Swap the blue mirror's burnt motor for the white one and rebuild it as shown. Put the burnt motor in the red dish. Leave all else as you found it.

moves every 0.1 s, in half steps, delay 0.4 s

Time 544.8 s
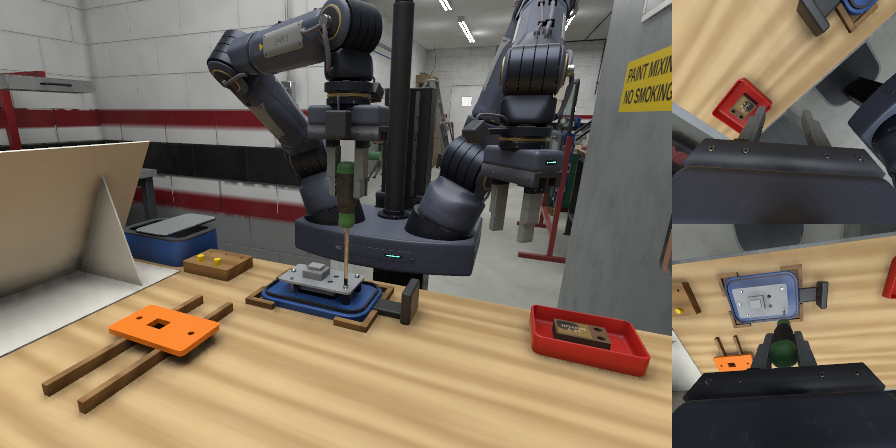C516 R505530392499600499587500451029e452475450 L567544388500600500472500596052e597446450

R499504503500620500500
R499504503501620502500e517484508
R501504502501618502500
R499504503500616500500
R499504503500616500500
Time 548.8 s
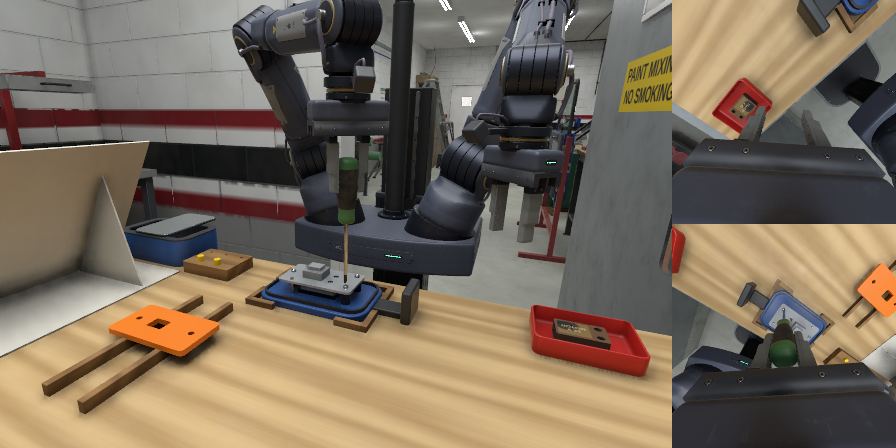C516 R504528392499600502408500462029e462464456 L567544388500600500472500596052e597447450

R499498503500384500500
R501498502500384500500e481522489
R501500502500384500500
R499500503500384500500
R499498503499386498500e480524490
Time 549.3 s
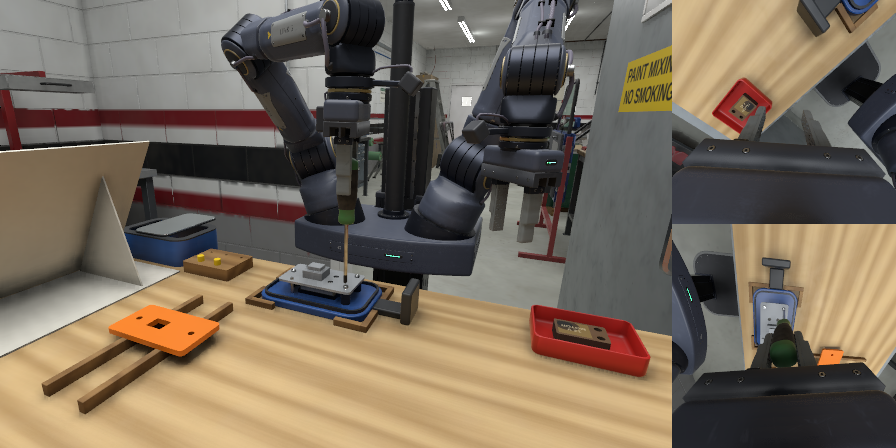C516 R504529392498600501488501401029e458468453 L567544388500600500472500596052e597446450

R501500502499396498500
R499508503500440500500
R499514503500492500500
R499510503500552500500
R499504503500594500500
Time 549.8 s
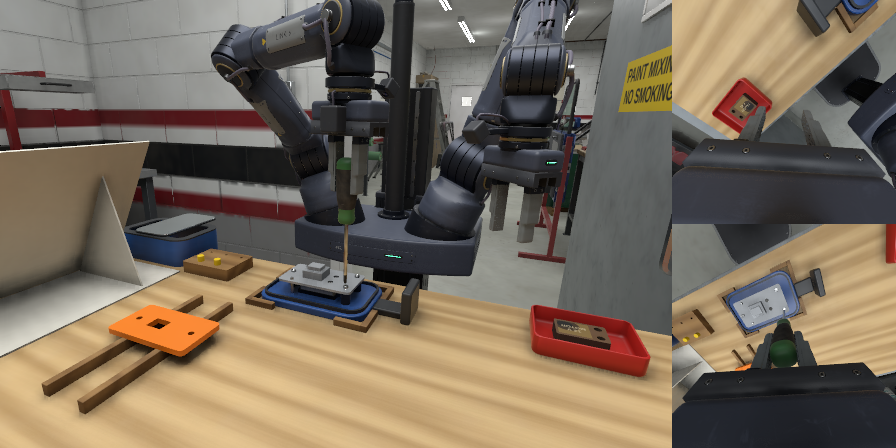C516 R505529392499600499582500442029e453474450 L567544388500600500472500596052e597447450

R499504503500614500500e514484507
R501504502500616500500
R501504502500616500500
R501504502500618500500
R499504503498616501500
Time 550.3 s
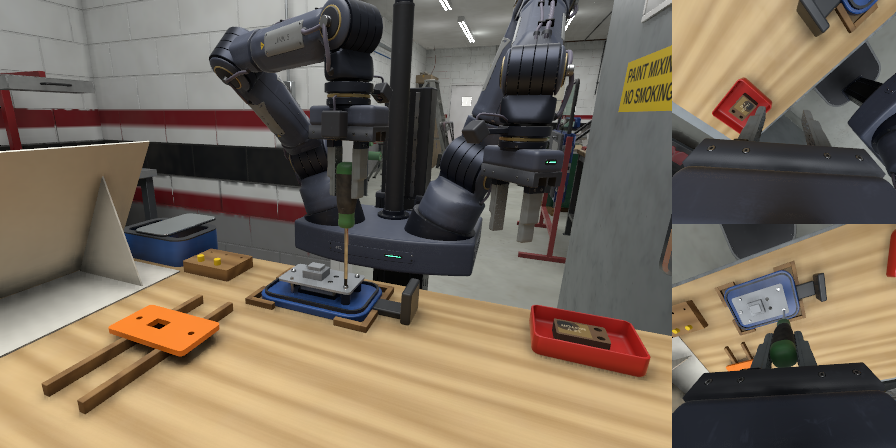C516 R504530392499600499576500435029e453474451 L567544388500600500472500596052e597447450

R499504503498618501500e515486508
R499504503498620501500
R501504502500620500500
R501504502500620500500
R501504502498618501500
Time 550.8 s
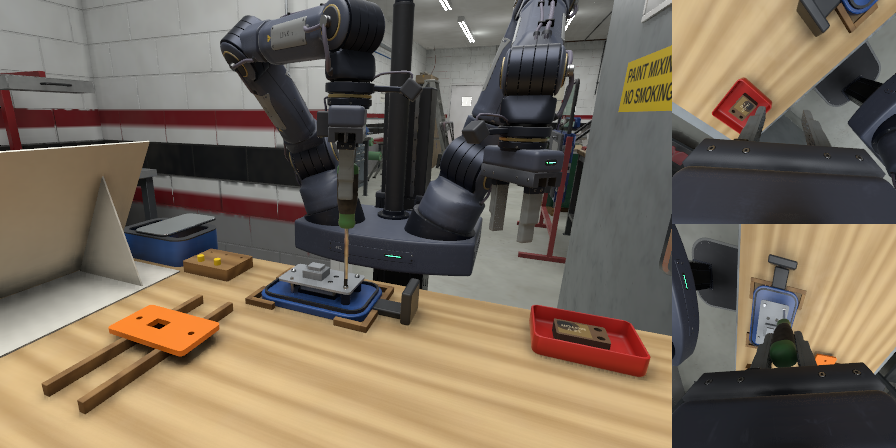C516 R504530392498600501480501402028e458468453 L567544388500600500472500596052e597447450

R499504503498620501500
R498504501498616501500e513488509
R498504501500620500500
R498504501500616500500
R499504503498618501500
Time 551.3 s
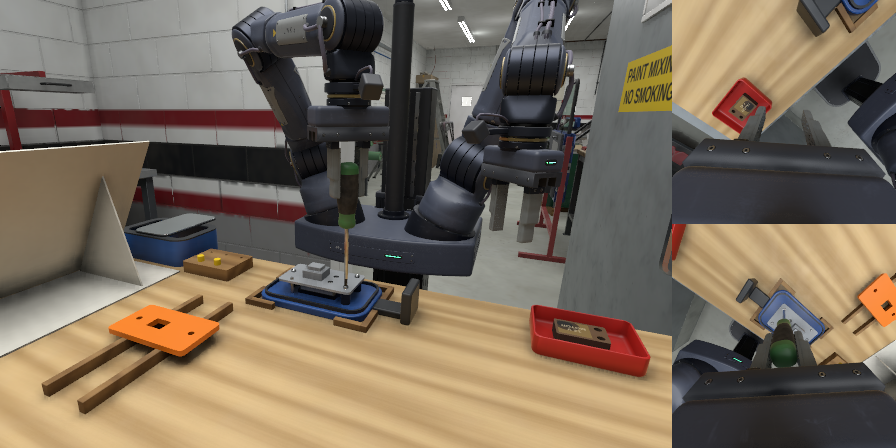C516 R505530392500600502403500474028e463464456 L567544388500600500472500596052e597447450

R499504503499616503500
R498504501501618502500
R498504501500620500500
R499504503498618501500e520488510
R499504503499610503500
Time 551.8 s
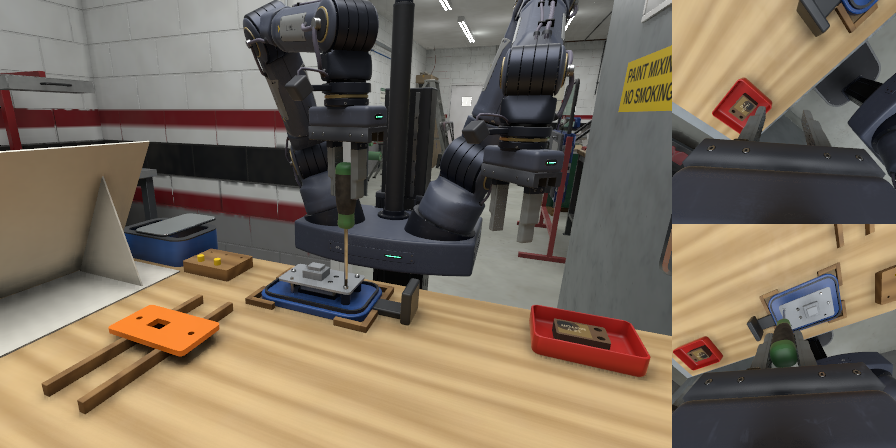C516 R505530392502600501431500572028e468460460 L567544388500600500472500596052e597447450

R499504503500568500500
R499504503500528500500
R499504503
hold
R499502503500500500500
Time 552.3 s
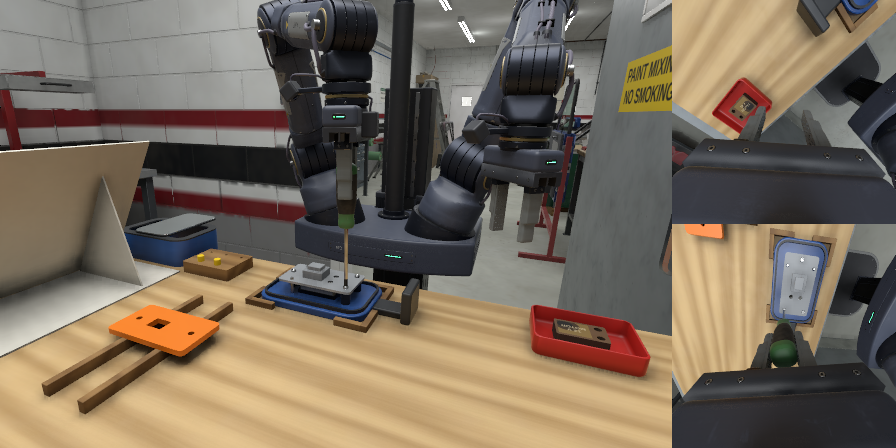C516 R505530392502600499529500596028e474456463 L567544388500600500472500596052e597447450

R499494503500490500500
R499484503500472500500
R499484503500438500500
R499492503500404500500
R499498503500390500500
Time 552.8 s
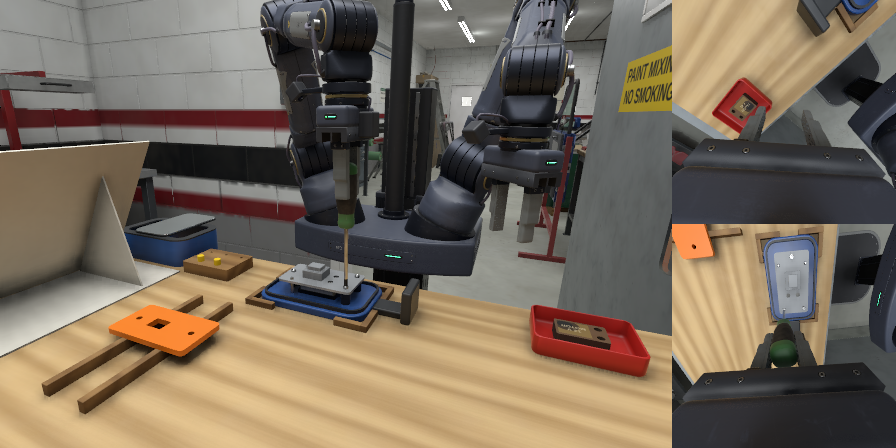C516 R505530392502600499539500592028e474456463 L567544388500600500472500596052e597447450

R499498503500386500500
R499498503500388500500
R499500503500386500500e474516483
R500500504500386500500
R499500503500384500500
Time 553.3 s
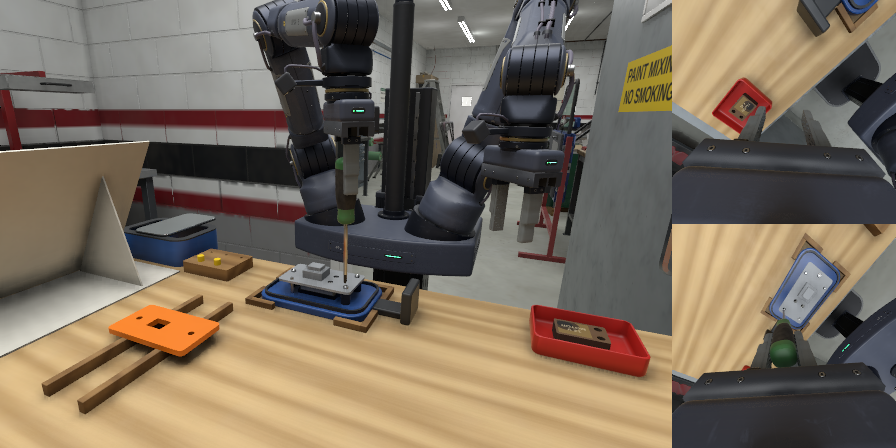C516 R505528392502600501465500594029e471458462 L567544388500600500472500596052e597447450

R499498503500386500500
R499498503502386499500
R499500503500386500500e480520485
R499500503500384500500
R499498503500388500500
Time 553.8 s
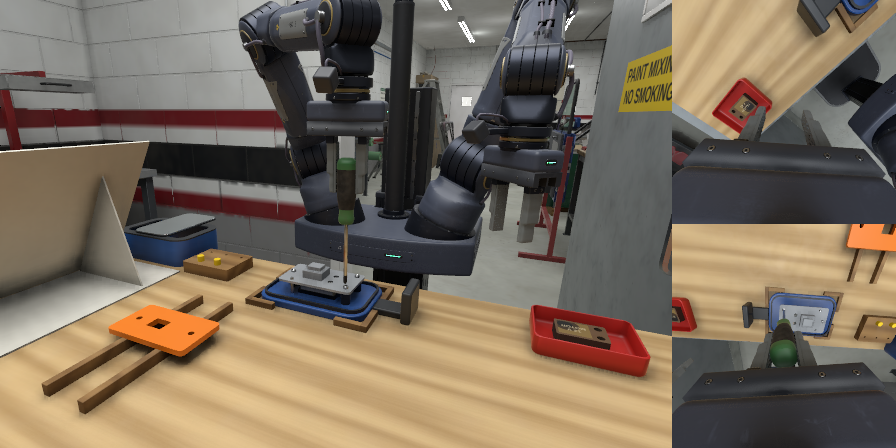C516 R505528392500600502401500514029e465461458 L567544388500600500472500596052e597446450

R499498503500384500500
R499498503500386500500
R499500503500384500500e479522488
R499500503500384500500
R499500503500386500500
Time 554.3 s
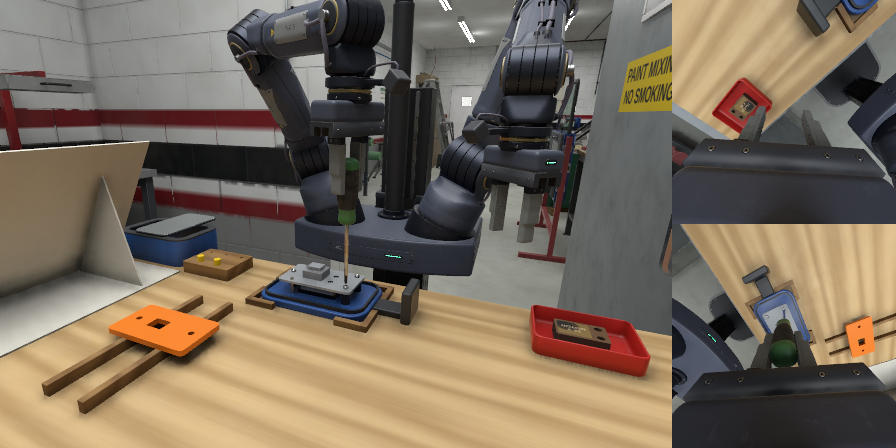C516 R505528392498600502439500421029e461466455 L567544388500600500472500596052e597447450

R501498502500386500500
R501498502500386500500e481524487
R499498503500384500500
R499502503500396500500
R500508504500438500500
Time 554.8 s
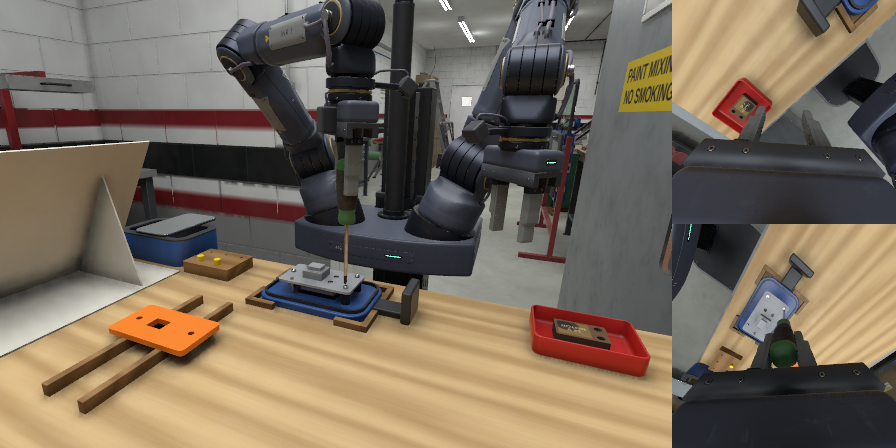C516 R505529392498600500540501409029e456471452 L567544388500600500472500596052e597447450

R499514503499492498500
R499510503499552498500
R499504503500594500500e513488505
R501504502501614502500
R499504503500616500500
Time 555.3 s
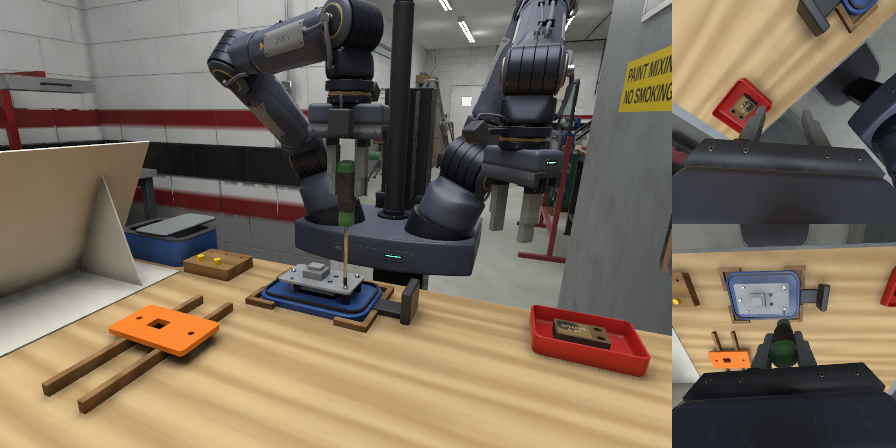C516 R505530392499600498594500465029e452475450 L567544388500600500472500596052e597447450

R499504503500618500500
R499504503500620500500e516484506
R501504502500620500500
R501504502500618500500
R501504502500618500500
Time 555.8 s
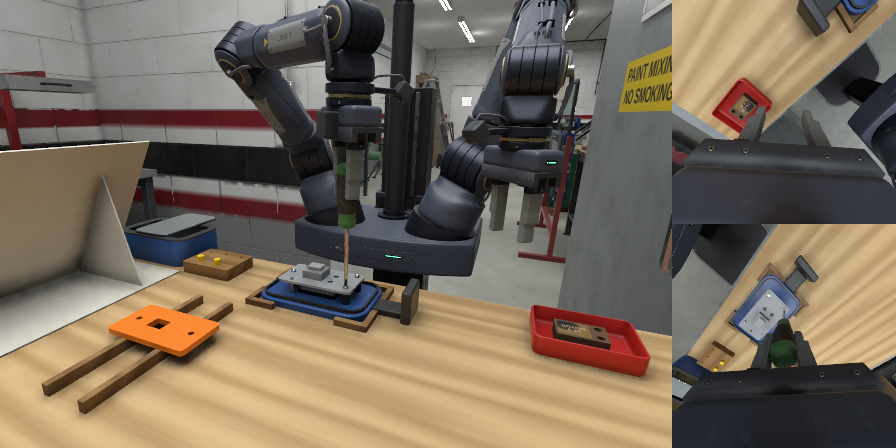C516 R504530392498600500533500405028e455472452 L567544388500600500472500596052e597447450

R501504502498620501500
R499504503498618501500e516486510
R499504503498616501500
R499504503500618500500
R501504502500618500500
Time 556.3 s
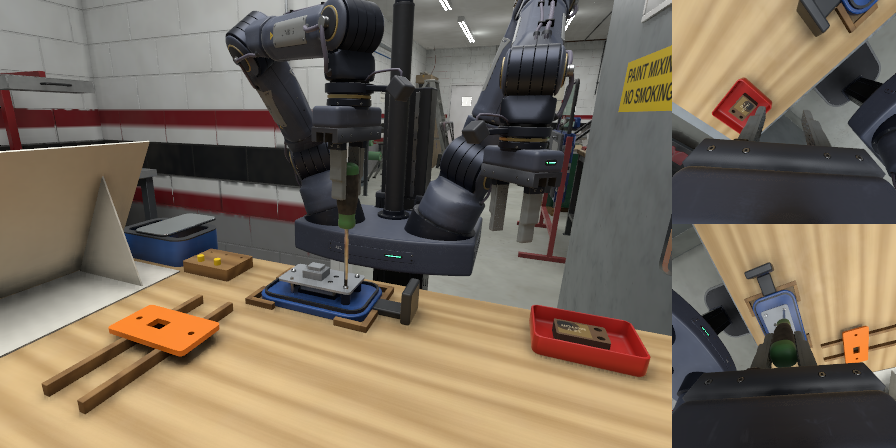C516 R504530392499600502431501428028e460467454 L567544388500600500472500596052e597447450

R501504502498618501500
R501504502498618501500
R498504501500618500500e516488510
R498504501500618500500
R498504501498616501500
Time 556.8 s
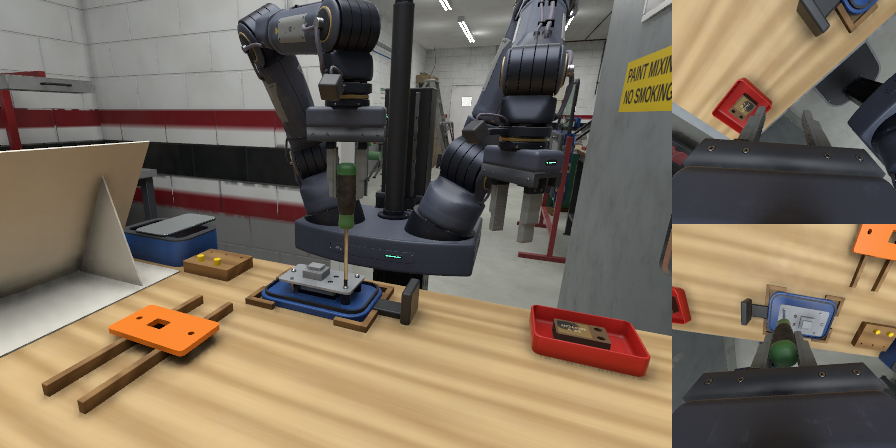C516 R505530392501600502404500527028e465462458 L567544388500600500472500596052e597447450

R499504503499620503500
R499504503499618503500
R498504501500612500500
R498504501500572500500e511496504
R499504503
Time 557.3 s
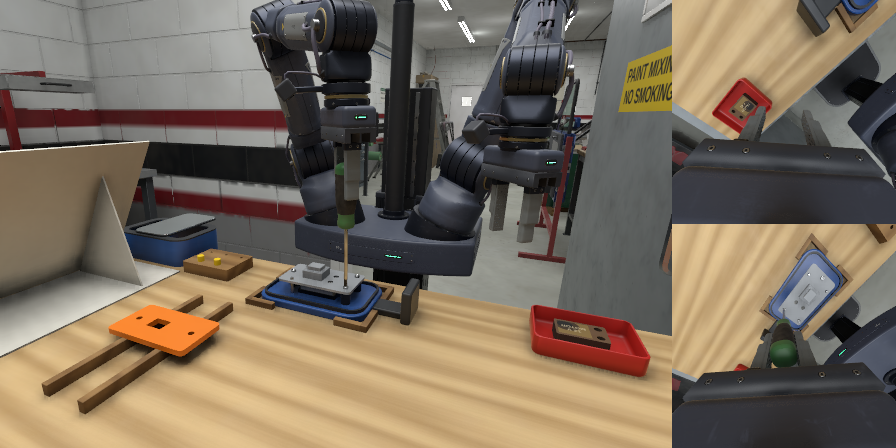C516 R505530392502600501478500598028e470458461 L567544388500600500472500596052e597447450

hold
hold
R499494503498490501500
R499484503500472500500
R499484503500438500500
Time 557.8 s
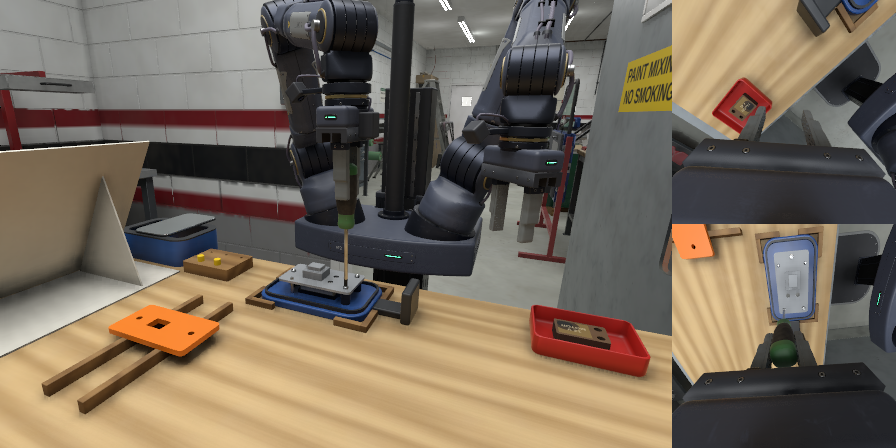C516 R505530392502600499540500592028e475456463 L567544388500600500472500596052e597447450

R499492503500406500500
R499498503500390500500
R499498503500384500500
R499498503500384500500
R499498503500384500500e474516483
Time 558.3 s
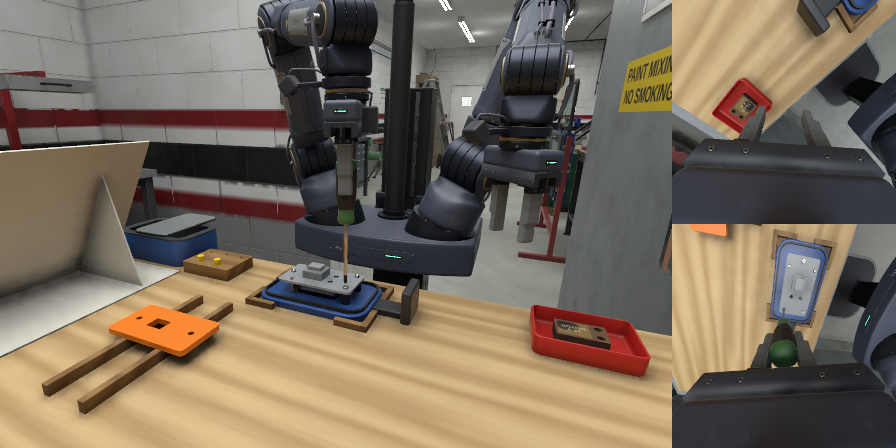C516 R505528392502600500508500600029e473456463 L567544388500600500472500596052e597447450

R499500503500386500500
R499500503500384500500
R500500504500386500500
R500500504500386500500
R499500503500386500500e480520485
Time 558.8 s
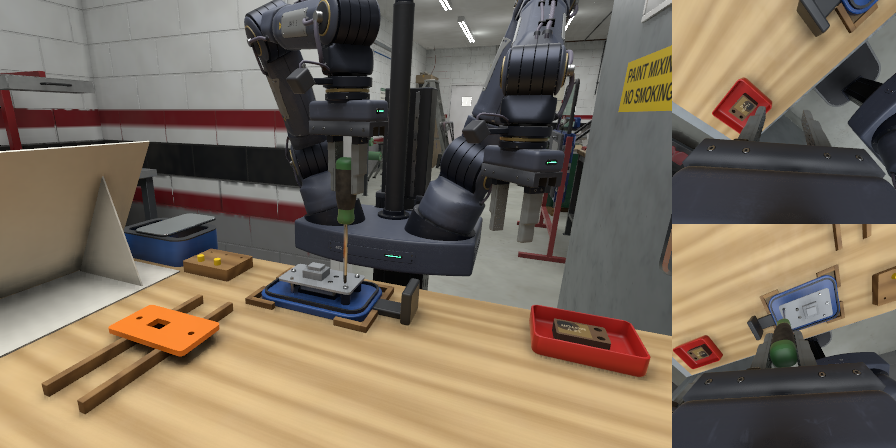C516 R505528392501600502416500554029e468460460 L567544388500600500472500596052e597447450

R499498503500384500500
R499498503500386500500
R499498503500384500500
R499500503500386500500
R499500503500384500500e480522485
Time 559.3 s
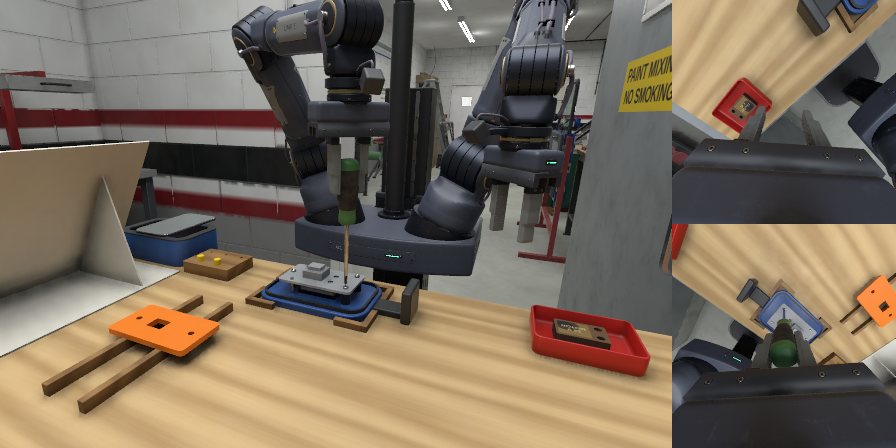C516 R505529392499600502412500453029e462464456 L567544388500600500472500596052e597447450

R499500503500384500500
R499498503500384500500
R501498502500386500500
R501498502500386500500e481524487
R499498503500386500500
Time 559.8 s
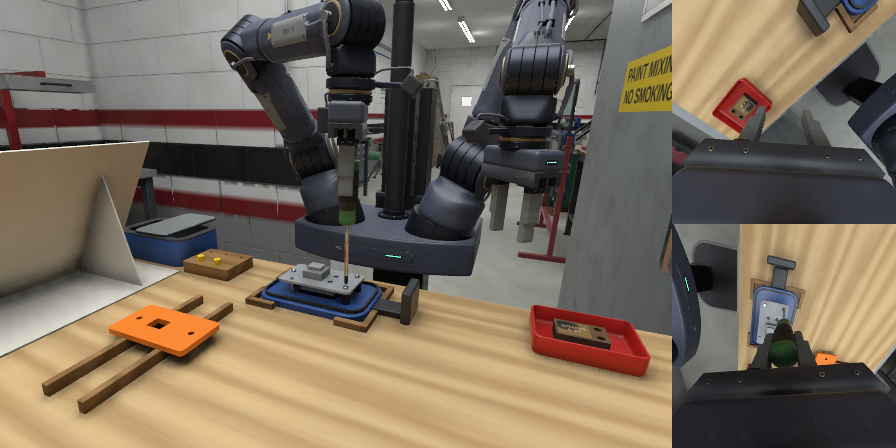C516 R505529392498600500500500400029e458468453 L567544388500600500472500596052e597447450

R499502503500396500500
R499508503500438500500
R499514503500494500500
R499510503499552498500
R499504503500594500500e512488506
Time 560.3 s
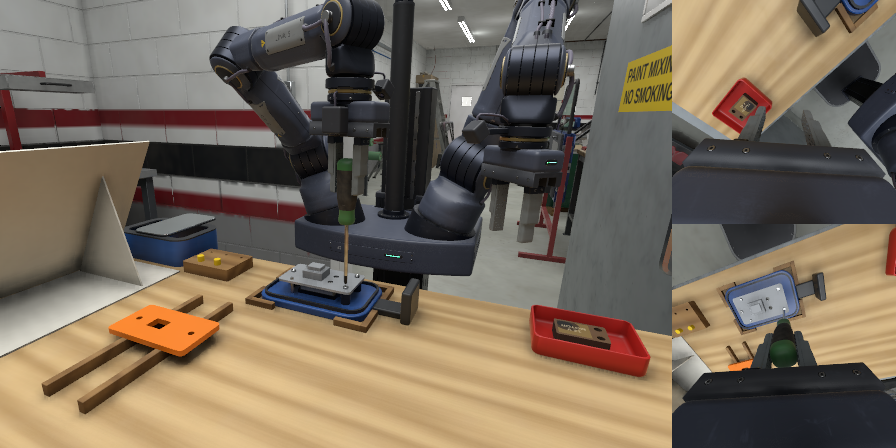C516 R505529392498600498587501451029e453474450 L567544388500600500472500596052e597446450

R501504502500612500500
R499504503500618500500
R499504503500616500500
R501504502500618500500e519484507
R501504502500620500500
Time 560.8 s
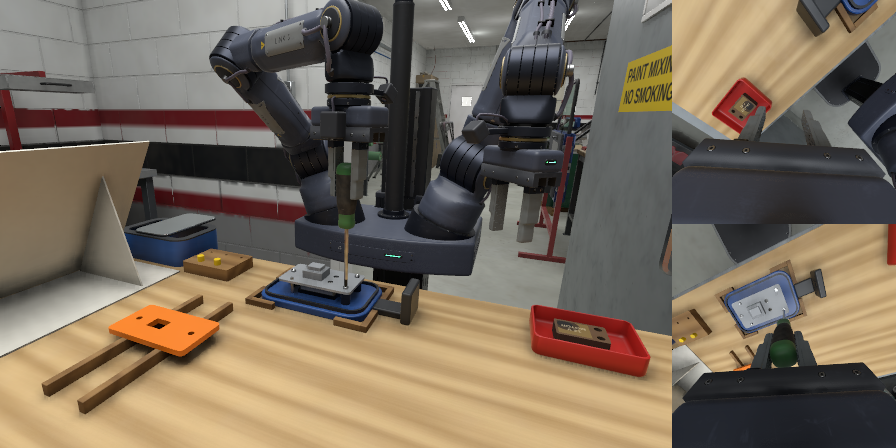C516 R504530392498600499568500427029e453474451 L567544389500600500472500596052e597446450

R501504502500616500500
R499504503500618500500
R499504503498616501500e515486508
R501504502498618501500
R501504502500618500500
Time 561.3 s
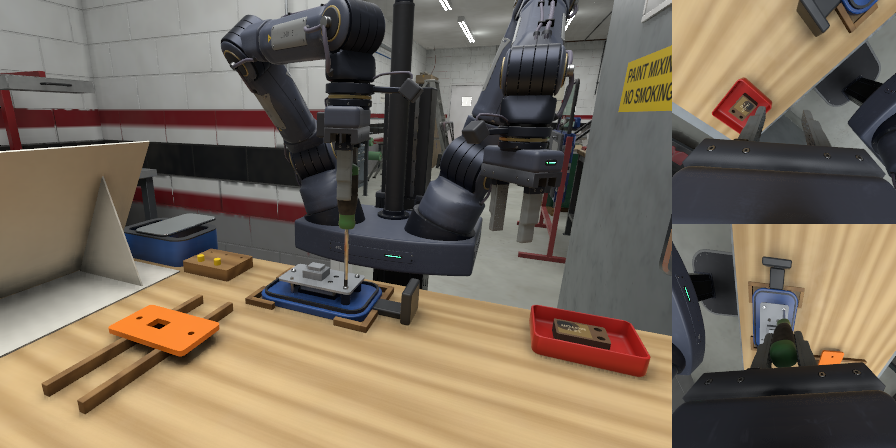C516 R504530392498600501468501405028e458469453 L567544388500600500472500596052e597447450

R500504500500620500500
R499504503498616501500
R499504503498616501500
R499504503498618501500e516486510
R500504500498620501500
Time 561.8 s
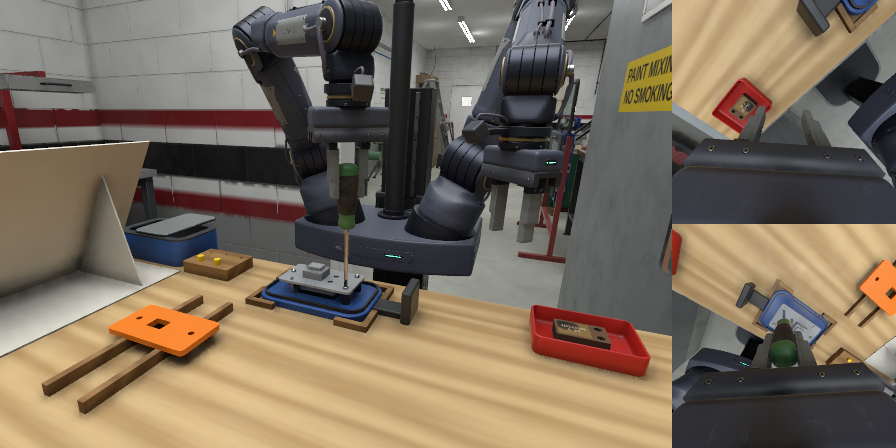C516 R505530392500600503401500484028e463464456 L567544388500600500472500596052e597447450

R498504501498618501500
R498504501500620500500
R498504501498616501500
R499504503499618503500
R498504501499610503500
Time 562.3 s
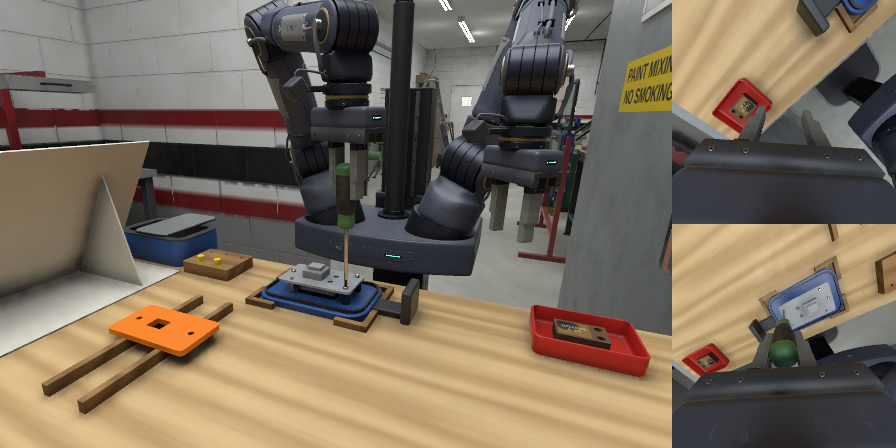C516 R505530392502600501440500580028e467460460 L567544388500600500472500596052e597447450

R498504501500570500500
R498504501500528500500
R499504503
hold
R499502503
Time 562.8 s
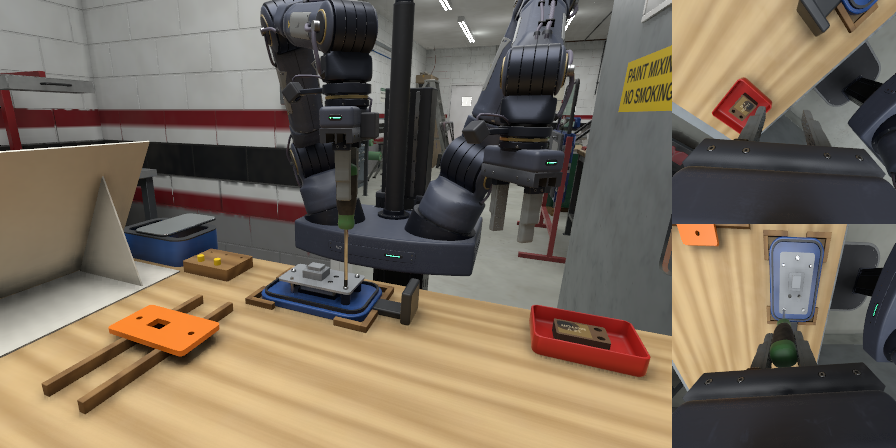C516 R505531392502600499536500593028e474456463 L567544388500600500472500596052e597447450

R499494503498490501500
R499484503500472500500
R499484503500434500500e481508493
R499492503500400500500e474514488
R497498504500384500500e473514486
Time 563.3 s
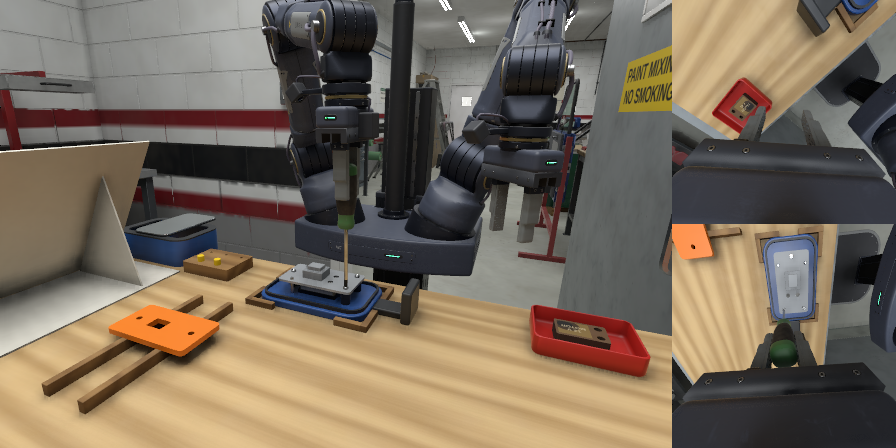C516 R505531392502600499539500592028e475456464 L567544388500600500472500596052e597447450

R499498503500380500500
R499500503500378500500
R499500503500378500500
R499500503500380500500
R499498503500380500500e475520485
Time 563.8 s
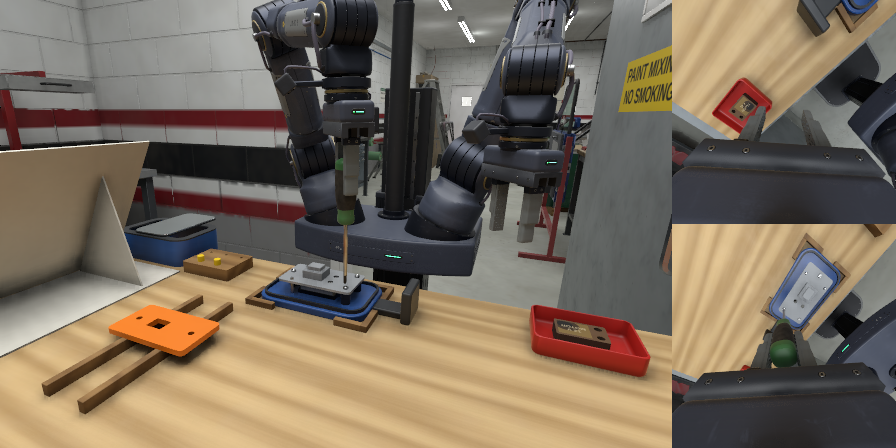C516 R505529392502600501464500593029e471458462 L567544388500600500472500596052e597447450

R500498504500380500500
R499500503500380500500
R499500503500382500500
R499500503500382500500
R499500503500382500500
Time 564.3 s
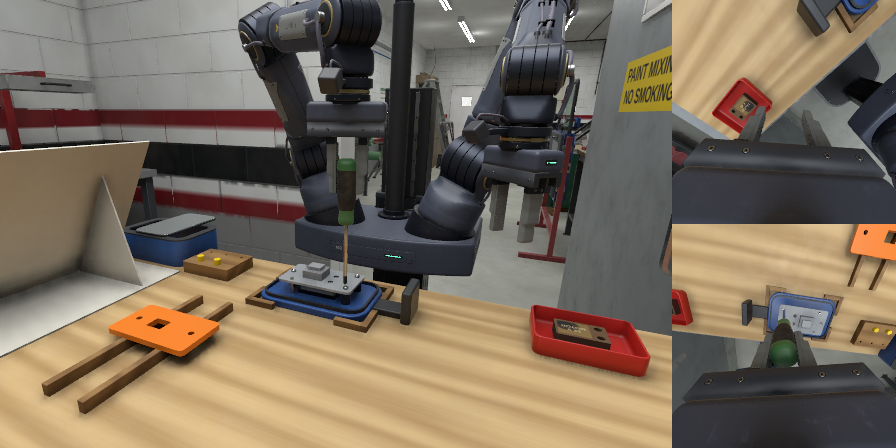C516 R505529392500600502400500506029e465462458 L567544388500600500472500596052e597447450

R499500503500388500500e480522485
R499506503500436500500
R501514502500494500500
R502510504500552500500
R499504503500596500500
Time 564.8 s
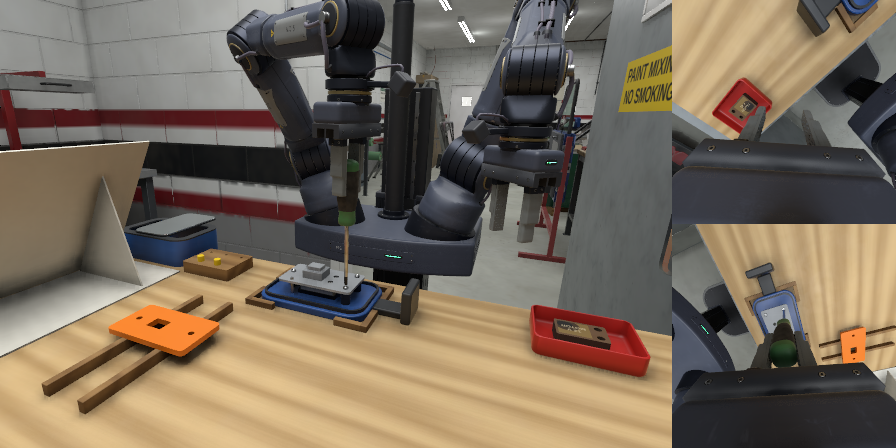C516 R504529392498600501450500413029e460466455 L567544388500600500472500596052e597447450

R499504503500616500500
R501504502500622500500
R501504502498620501500e515486508
R499504503498622501500
R498504501498622501500
